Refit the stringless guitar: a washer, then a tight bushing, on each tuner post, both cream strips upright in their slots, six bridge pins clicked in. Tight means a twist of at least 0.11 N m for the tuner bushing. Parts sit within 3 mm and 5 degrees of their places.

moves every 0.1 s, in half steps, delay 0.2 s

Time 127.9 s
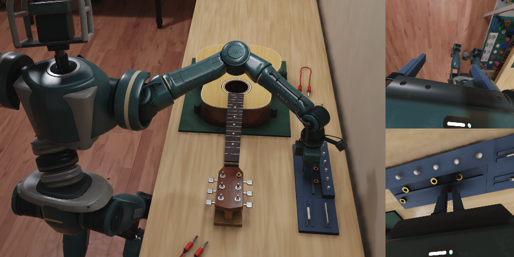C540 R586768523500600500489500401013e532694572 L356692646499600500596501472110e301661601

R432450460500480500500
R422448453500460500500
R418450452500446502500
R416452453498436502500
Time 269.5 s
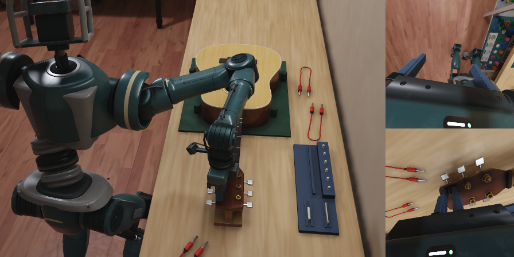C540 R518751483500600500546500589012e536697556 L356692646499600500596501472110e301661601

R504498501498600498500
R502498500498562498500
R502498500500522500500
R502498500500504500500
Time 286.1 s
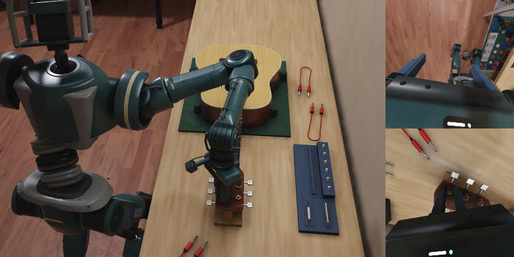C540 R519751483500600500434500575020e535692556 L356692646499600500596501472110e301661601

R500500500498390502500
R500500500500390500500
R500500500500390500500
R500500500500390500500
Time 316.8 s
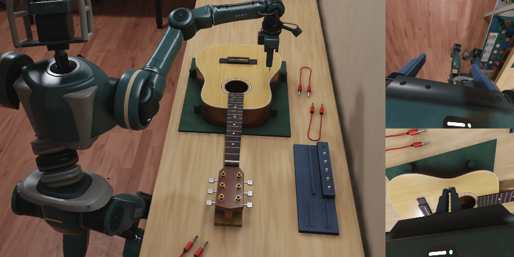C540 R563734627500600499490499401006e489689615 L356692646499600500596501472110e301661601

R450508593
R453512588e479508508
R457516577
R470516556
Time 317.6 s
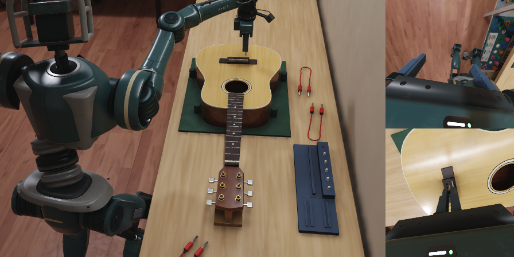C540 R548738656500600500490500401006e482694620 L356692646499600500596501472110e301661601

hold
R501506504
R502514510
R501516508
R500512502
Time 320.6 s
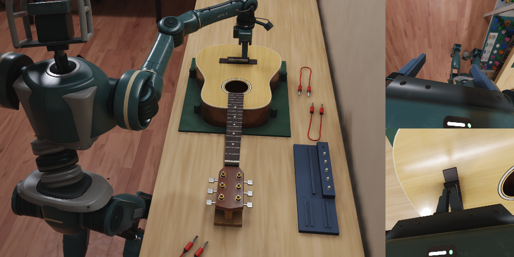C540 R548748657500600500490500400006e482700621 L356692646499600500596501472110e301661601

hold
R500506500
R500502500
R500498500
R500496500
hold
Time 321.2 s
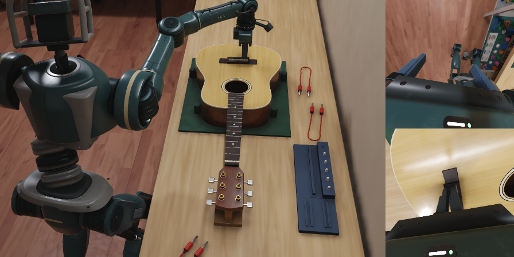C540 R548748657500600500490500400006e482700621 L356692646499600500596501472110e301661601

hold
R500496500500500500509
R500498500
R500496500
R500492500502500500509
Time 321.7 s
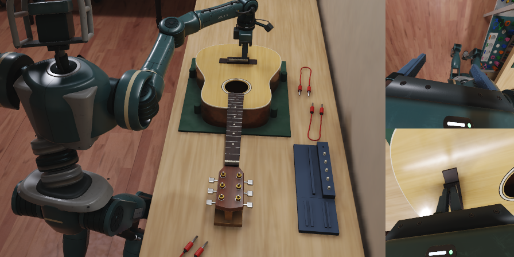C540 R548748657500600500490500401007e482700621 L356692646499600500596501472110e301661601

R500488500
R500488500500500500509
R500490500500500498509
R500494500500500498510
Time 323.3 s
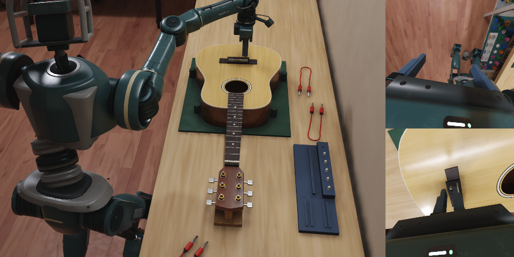C540 R549744659500600500490500401015e485698620 L356692646499600500596501472110e301661601

R500510502
R500512500
R500512500
R500514500
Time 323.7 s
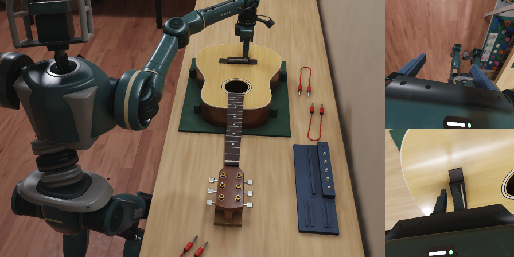C540 R549746660500600500490500401015e486699620 L356692646499600500596501472110e301661601

hold
R500512500
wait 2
R500498500e502490498
R503484495
R511468473
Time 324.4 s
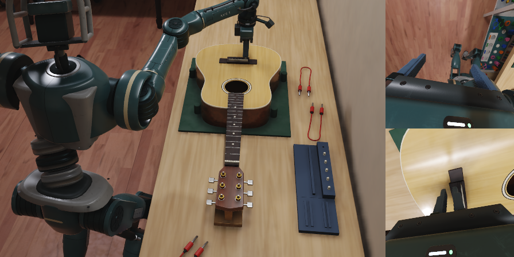C540 R549746660500600500490500401015e486699620 L356692646499600500596501472110e301661601

R523464449
R533474427
R541484413
R544490406e510482490
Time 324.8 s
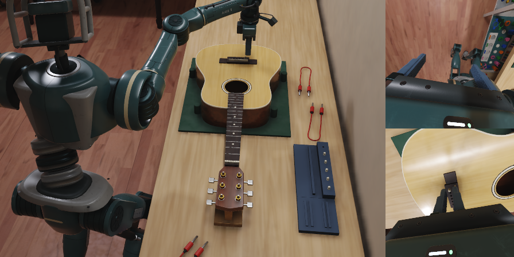C540 R553740652500600500490500400015e486695619 L356692646499600500596501472110e301661601

R544496406e518484488
R542500407e522488488
R544502406e528490485
R544504406
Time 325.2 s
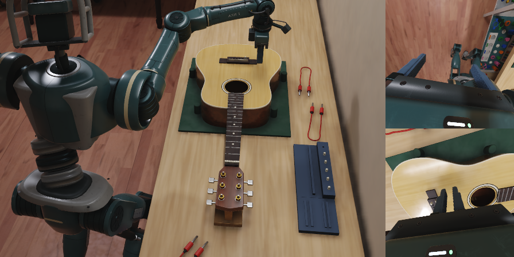C540 R562739632500600500490500400015e489691616 L356692646499600500596501472110e301661601

R544506406
R544508406
R542510407
R542512409e547494469
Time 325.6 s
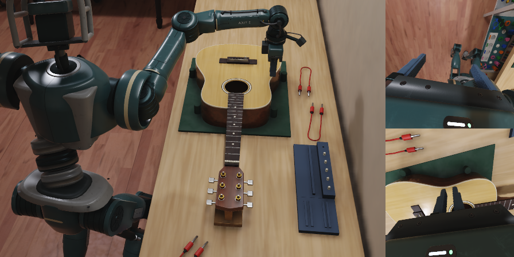C540 R571740611500600500490500400015e498690612 L356692646499600500596501472110e301661601

R544512408e548496465
R542514409e552500462
R542516409e551502458
R544518408e550506454
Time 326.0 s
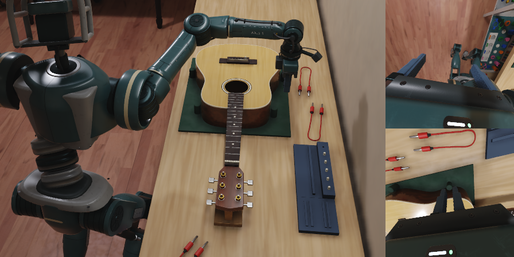C540 R581743591500600500490500401015e508690604 L356692646499600500596501472110e301661601

R542520409e554510449
R542522409e553512445
R542524409e552514440
R542530411e549518436
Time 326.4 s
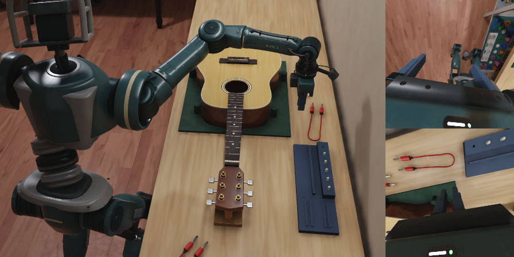C540 R590747570499600500490500400015e520692593 L356692646499600500596501472110e301661601

R539534413e547522434
R536538422e541526435
R530542433e534528443
R522538455e523524459
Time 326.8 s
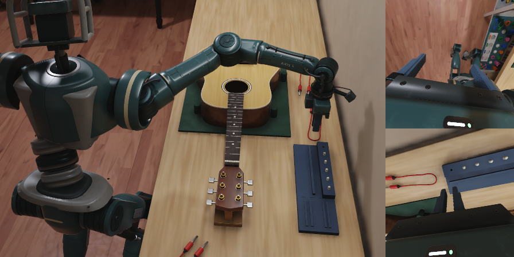C540 R599754551499600500490500400015e530696578 L356692646499600500596501472110e301661601

R512530475
R504518489
hold
hold
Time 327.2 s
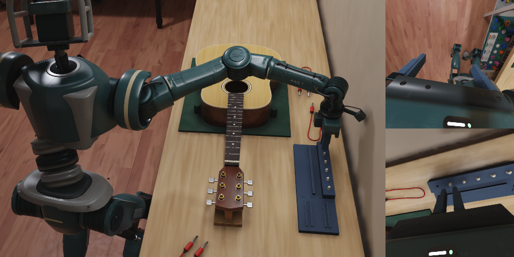C540 R603761542500600500490500401015e534701572 L356692646499600500596501472110e301661601

hold
hold
R500512502
R500524502
R500526502
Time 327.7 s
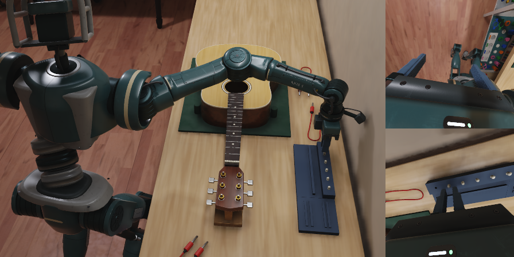C540 R603762542500600500490500401015e534701572 L356692646499600500596501472110e301661601

R500520500
R500514500
R500508500
R500506500
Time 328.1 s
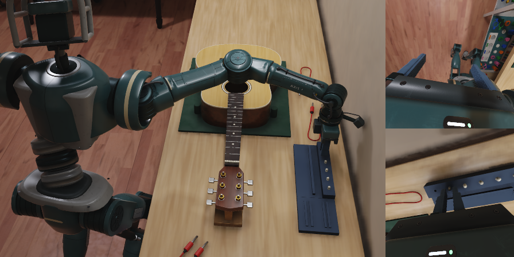C540 R603767543500600500490500401015e534703572 L356692646499600500596501472110e301661601

hold
hold
hold
R500500500500502500485
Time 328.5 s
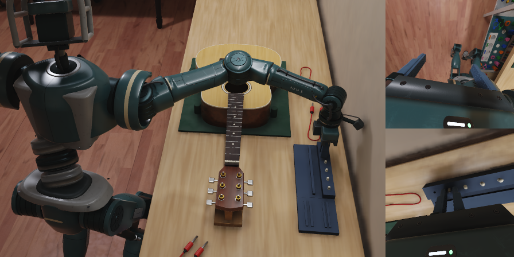C540 R603768543500600500490500401015e534704572 L356692646499600500596501472110e301661601

hold
hold
hold
hold
hold
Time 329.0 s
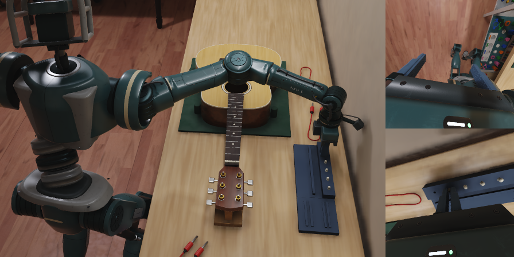C540 R603768543500600500489500401006e534704572 L356692646499600500596501472110e301661601

R500490500
R500478500
R500468500
R498460502
R494446513
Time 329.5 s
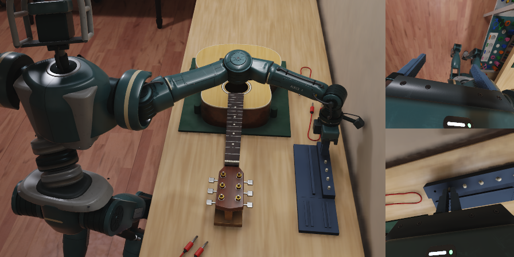C540 R603765542500600500489500401006e534702572 L356692646499600500596501472110e301661601

R487436529e482462522
R475434549
R465438565
R460448579
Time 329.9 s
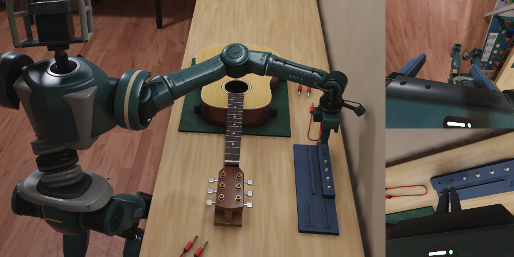C540 R601752547500600500489500401006e530695578 L356692646499600500596501472110e301661601

R456458583
R455466586e448476560
R453472588
R454476590
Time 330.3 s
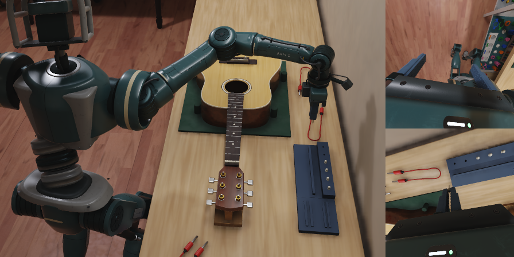C540 R592741564500600500489500401006e519689592 L356692646499600500596501472110e301661601

R454480590
R454484592
R452488592
R452490592e444498539
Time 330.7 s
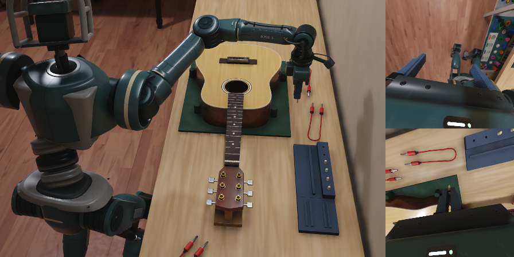C540 R582736584500600500489500401006e507688604 L356692646499600500596501472110e301661601

R452492592e445496533
R452492592
R452494592
R454498592
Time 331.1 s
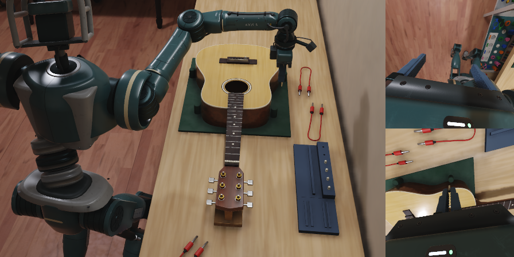C540 R571734604500600500489500401006e495688612 L356692646499600500596501472110e301661601

R454500592
R452502592
R452504592e464506515
R452506592e470504512
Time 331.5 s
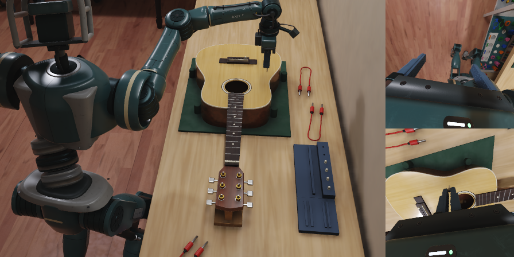C540 R561734625500600500489500401006e486691617 L356692646499600500596501472110e301661601

R454508590
R457512585
R461514576
R472516556
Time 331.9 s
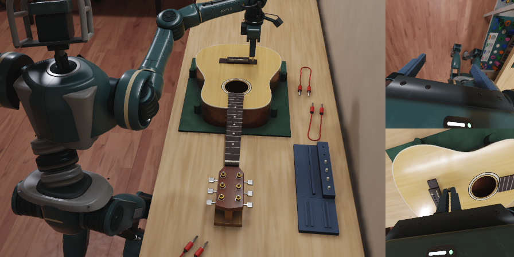C540 R550735645500600499489499401006e480693620 L356692646499600500596501472110e301661601

R480516536
R491510516
R497502505
hold
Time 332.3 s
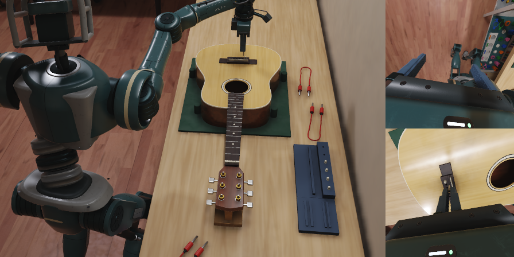C540 R545738656500600500489500401006e479696621 L356692646499600500596501472110e301661601

hold
R501508506
R502514510
R503516506
R502512502
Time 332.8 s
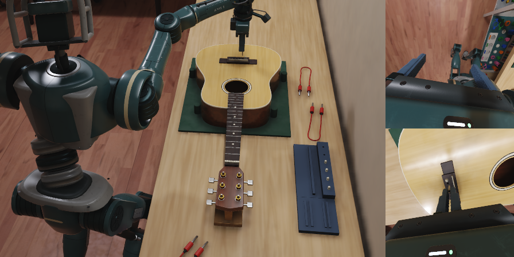C540 R545739657500600500489500401006e480696621 L356692646499600500596501472110e301661601

R500510500
R500510500
R500510500
R500508500
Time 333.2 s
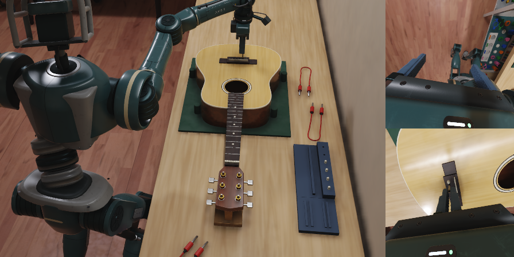C540 R545742657500600500489500401006e480698621 L356692646499600500596501472110e301661601

R500506500
hold
hold
hold
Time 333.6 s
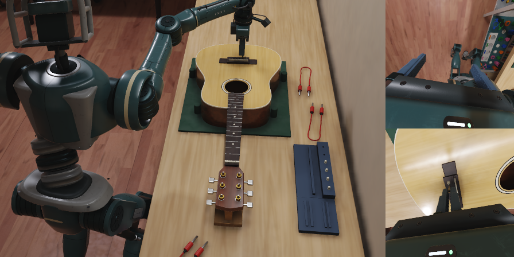C540 R545744657500600500489500401006e480698621 L356692646499600500596501472110e301661601

R498506500
R498512500
R500516500
R500518500
R500518500e498502500
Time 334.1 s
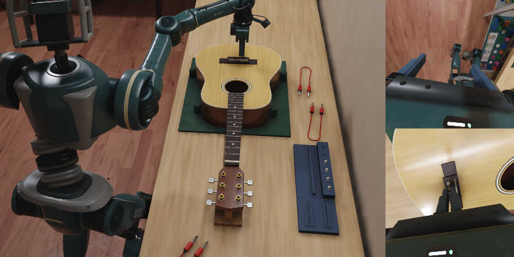C540 R545745657500600500489500401006e479699622 L356692646499600500596501472110e301661601

R500512500e500500500
R500512500e498504500
R500514500e498504500
hold
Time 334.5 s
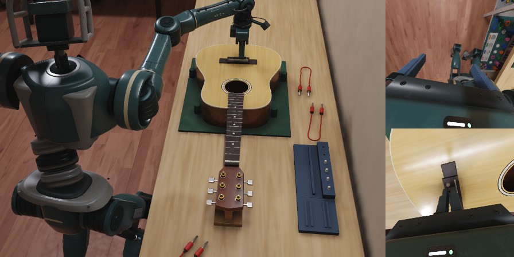C540 R545746657500600500489500401006e479699622 L356692646499600500596501472110e301661601

hold
R500514500
R500516500
R500520500
R500522500
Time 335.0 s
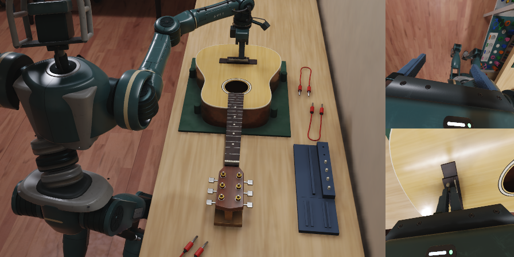C540 R545747657501600500489500401006e479699622 L356692646499600500596501472110e301661601

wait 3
R500506500
R500502500
R500498500
R500496500
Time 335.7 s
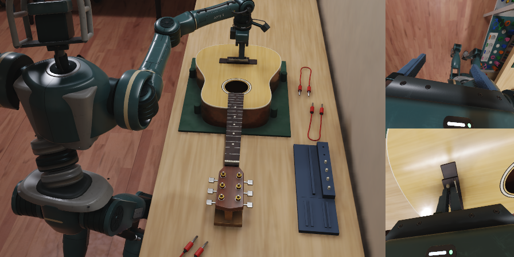C540 R545748657500600500489500401006e479700622 L356692646499600500596501472110e301661601

R500494500
hold
hold
R500498500500500500509
hold
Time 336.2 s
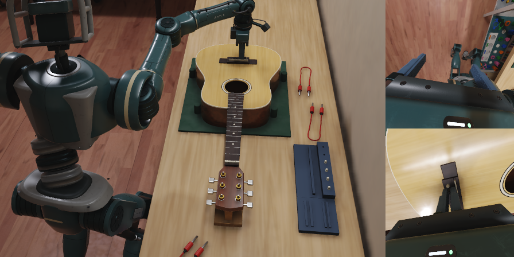C540 R545748657500600500489500401006e479700622 L356692646499600500596501472110e301661601

R500496500
R500492500500500500509
R500490500
R500488500502500498509
R500490500502498498509
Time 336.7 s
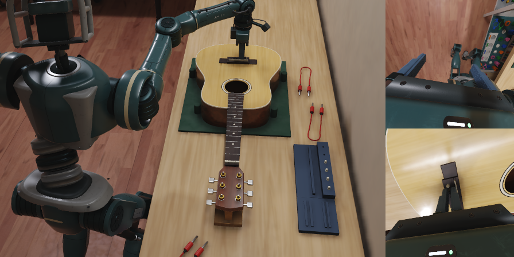C540 R545748657499600500489500401008e479700622 L356692646499600500596501472110e301661601

R500494500500498500510
R500496500500500500507
R500498498
R498494500
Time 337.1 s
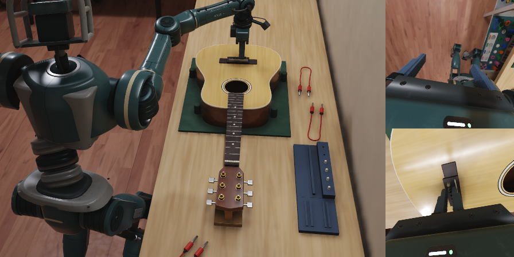C540 R545746657500600500490500401018e479699622 L356692646499600500596501472110e301661601

R500490500
hold
hold
R500500500
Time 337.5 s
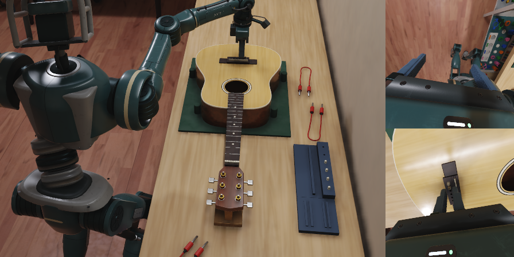C540 R545744657500600500490500401015e479698622 L356692646499600500596501472110e301661601

hold
R500500502
R504500511
R508502521
R507506515
R503510506
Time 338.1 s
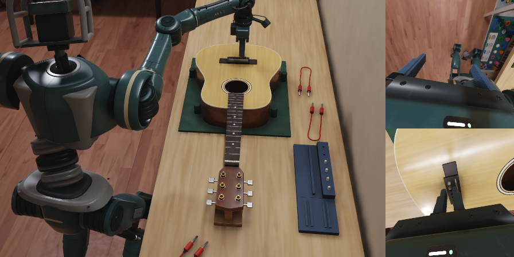C540 R546744659500600500490500401015e482699621 L356692646499600500596501472110e301661601

R500510502
R500510500
R500510500
R500514500
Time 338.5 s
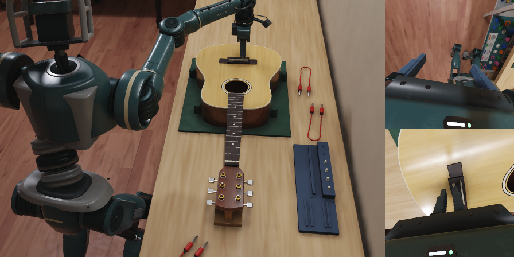C540 R546746660500600500490500401015e482700621 L356692646499600500596501472110e301661601

hold
R500512500498500502500
hold
hold
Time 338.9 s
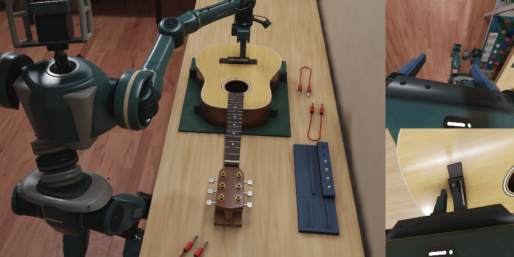C540 R546746660501600500490500401015e483700621 L356692646499600500596501472110e301661601

R500498500
R501484496
R513468471
R524464443e497468492
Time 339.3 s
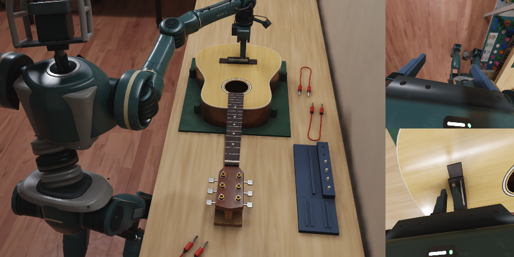C540 R546746660500600500490500401015e483699621 L356692646499600500596501472110e301661601

R534474420e497472492
R542484407
R545490400
R545496400
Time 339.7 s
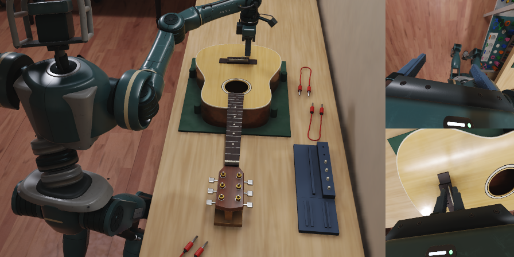C540 R552740646500600500490500401015e483694619 L356692646499600500596501472110e301661601

R545500400
R545502400e532486484
R545504400
R543506401
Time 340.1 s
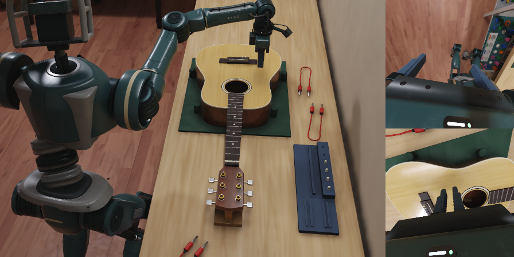C540 R562739624500600500490500401015e489692617 L356692646499600500596501472110e301661601

R545508400
R545508400
R545510400e551492466
R543512403
